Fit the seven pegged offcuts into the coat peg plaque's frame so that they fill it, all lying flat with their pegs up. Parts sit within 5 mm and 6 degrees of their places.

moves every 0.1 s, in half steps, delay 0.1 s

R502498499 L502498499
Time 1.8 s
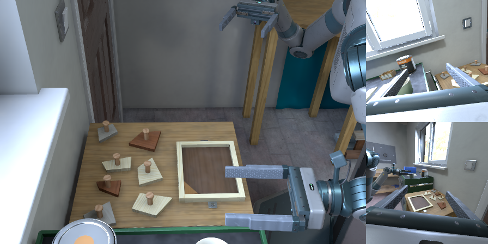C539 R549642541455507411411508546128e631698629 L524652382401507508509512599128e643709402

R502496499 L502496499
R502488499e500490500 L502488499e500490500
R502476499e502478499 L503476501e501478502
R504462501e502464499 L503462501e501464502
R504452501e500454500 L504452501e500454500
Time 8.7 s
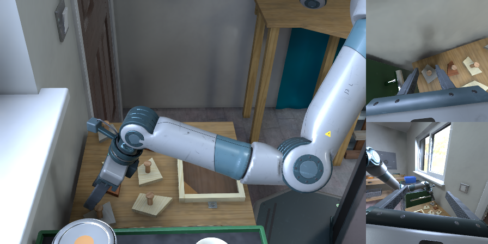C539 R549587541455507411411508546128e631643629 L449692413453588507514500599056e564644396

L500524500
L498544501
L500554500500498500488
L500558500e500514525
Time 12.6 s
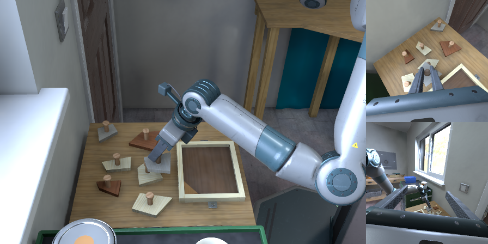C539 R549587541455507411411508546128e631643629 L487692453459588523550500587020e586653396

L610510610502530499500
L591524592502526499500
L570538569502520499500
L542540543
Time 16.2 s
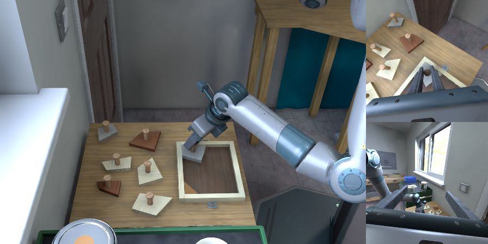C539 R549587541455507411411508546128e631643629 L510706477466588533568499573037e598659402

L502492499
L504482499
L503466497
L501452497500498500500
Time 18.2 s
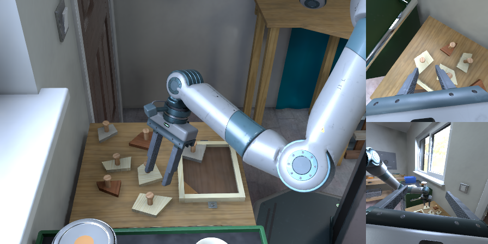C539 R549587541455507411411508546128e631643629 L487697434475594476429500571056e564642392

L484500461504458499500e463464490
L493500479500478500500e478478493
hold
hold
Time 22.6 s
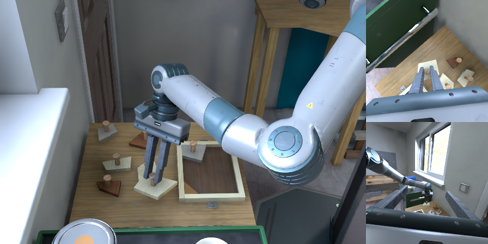C539 R548587541455507411411508546128e631643629 L485690427483595474416500555020e552622380

L561498568502602499500
L564498569502606499500
L564498569502606499500
L564498571502606499500
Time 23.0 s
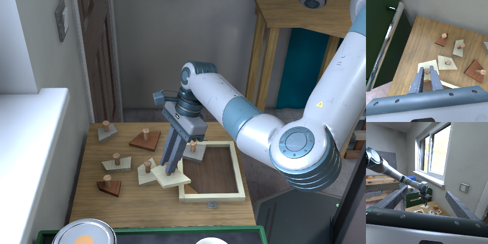C539 R549587541455507411411508546128e631643629 L495690437472595486457500590020e555617373

L566498570502606499500
L566498570499606498500e502466476
L566498570499606498500e496468482
L566498570500606500500e492472490
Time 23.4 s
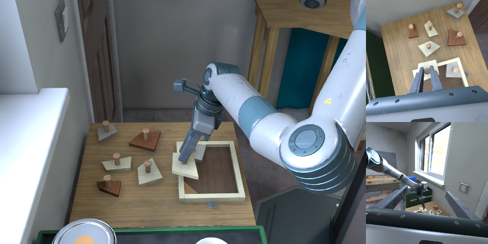C539 R549587541455507411411508546128e631643629 L505690449469595505517500599020e558612368

L566498570502606499500
L568498570502606499500
L566498568502606499500
L565500566500604500500
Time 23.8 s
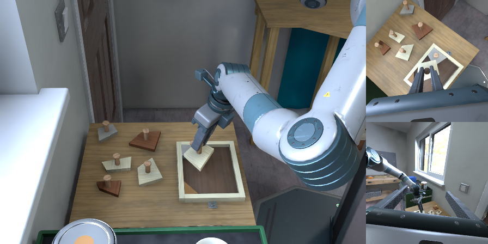C539 R549587541455507411411508546128e631643629 L516690460478595521570501571020e556608367

L562508563500600500500
L560518558499592498500
L548534547499574498500
L535546534500556500500
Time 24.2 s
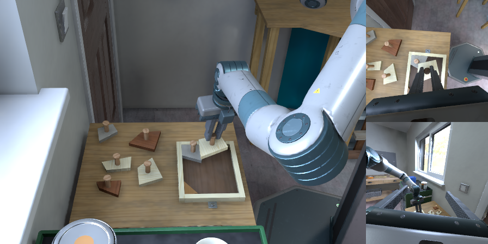C539 R549587541455507411411508546128e631643629 L526691470493595530598500522020e552609370

L522546522500534500500
L514536510
L506520504
hold
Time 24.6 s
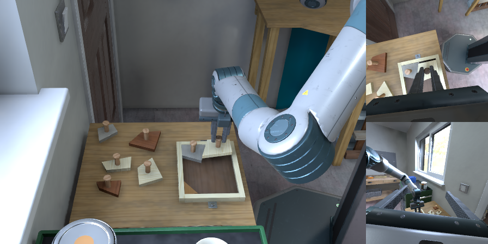C539 R548587541455507411411508546128e631643629 L531699475501595530600500497020e550613375

L502502499
hold
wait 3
L502500499
L502502499502500499500
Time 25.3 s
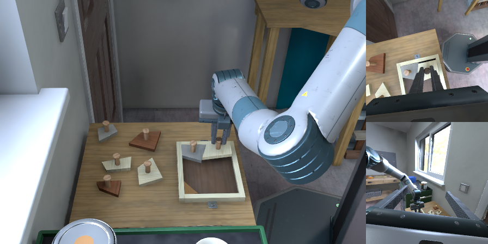C539 R549587541455507411411508546128e631643629 L531700475501595530600500496020e550614375

L503506501
L503510501e496500501
L503512501
L500512500
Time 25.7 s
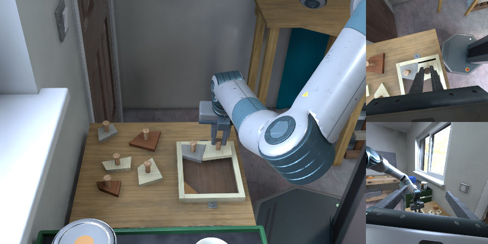C539 R549587541455507411411508546128e631643629 L531701475502595531600500496020e550614375

L501510502
L501510502
L502508506
L502506506
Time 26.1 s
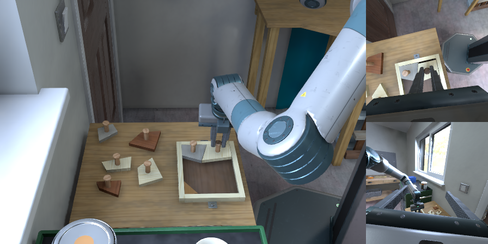C539 R549587541455507411411508546128e631643629 L531703475502595531600500496020e550615375

L503506508
L503506508
hold
L501500504
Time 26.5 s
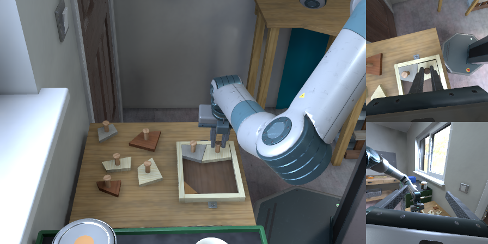C539 R549587541455507411411508546128e631643629 L531705476501595531600500496020e550616377

hold
hold
L501500502500500500518
hold
hold
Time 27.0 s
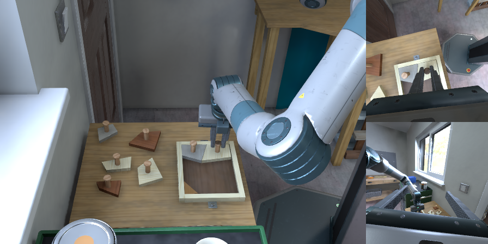C539 R549587541455507411411508546128e631643629 L531705477501595531600500496031e550616377

L502498499
hold
L502490499
L502480499
L500464500
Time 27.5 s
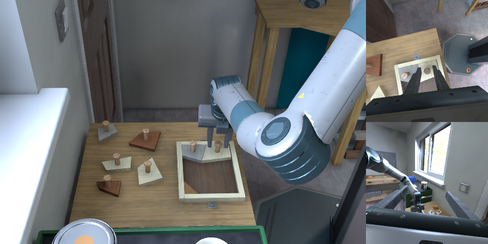C539 R549587541455507411411508546128e631643629 L531705477501595531600500496038e550616377

L494454502500498500500
L473458507500492500500
L448470514500484500509
L408486523500474500500
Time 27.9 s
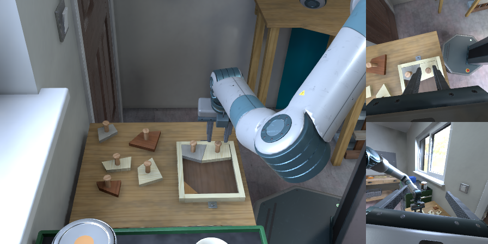C539 R549587541455507411411508546128e631643629 L529699477501595531600500498038e549614376

L378494531500464500509
L352496536501456502500e452518563
L340498540501452502500
L337496541501452502500
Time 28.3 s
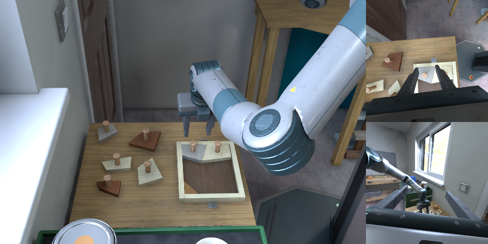C539 R548587541455507411411508546128e631643629 L512697482496595531599499516056e543616383

L340496540501454502500
L359496533501458502500
L386500526501466502500
L424500518499476503500
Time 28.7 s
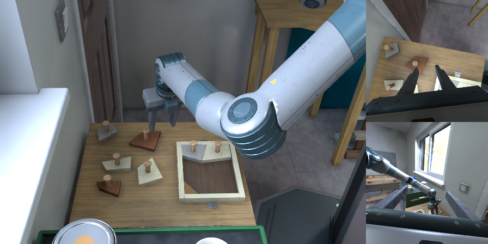C539 R548587541455507411411508546128e631643629 L485697489488595529591499541056e535619396

L457502510499486503500
L482502504
hold
hold
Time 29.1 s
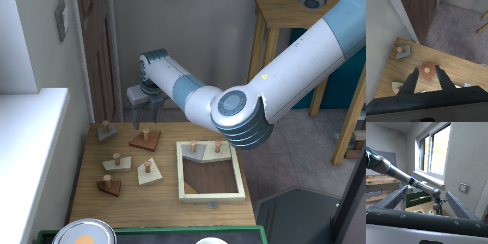C539 R549587541455507411411508546128e631643629 L475698491485595527586499550056e532620403

hold
L502498499
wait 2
L502514499
L502528499500500500488
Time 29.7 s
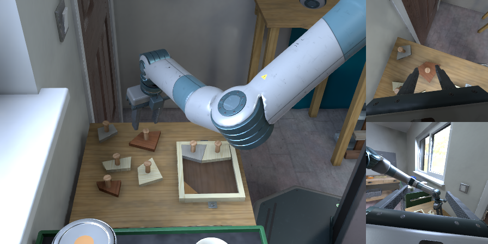C539 R549587541455507411411508546128e631643629 L475698491484595527586500550056e532620403

L502542499
L502542499
L503534501
L503522501
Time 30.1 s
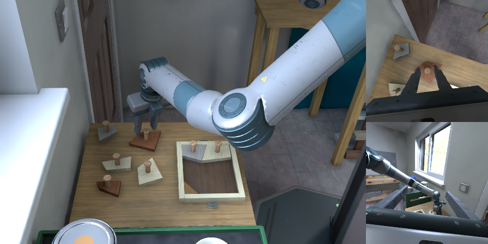C539 R549587541455507411411508546128e631643629 L475705491484595527586500550044e533623404

L502512499
hold
hold
L502498499501500502460
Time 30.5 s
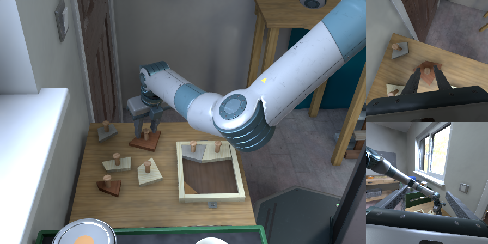C539 R549587541455507411411508546128e631643629 L475707491484595527586500550044e533624405

L502498499501500502460
L502496499500500500473
hold
hold
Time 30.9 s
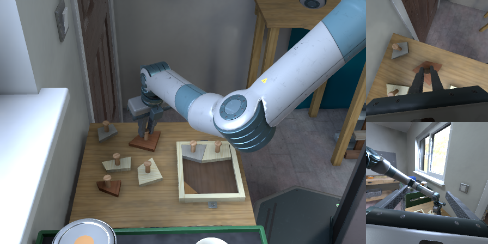C539 R549587541455507411411508546128e631643629 L475707491484595527586500550020e534624405

L502484499
L502468499
L502446499
L502430499
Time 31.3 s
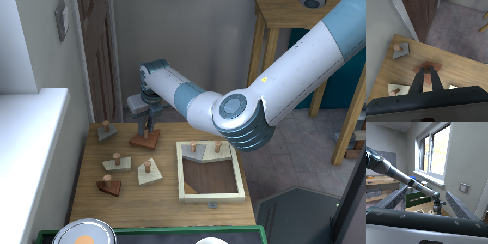C539 R549587541455507411411508546128e631643629 L475704491484595527586500551020e533623404

L503426501
L502432499
L504454499
hold
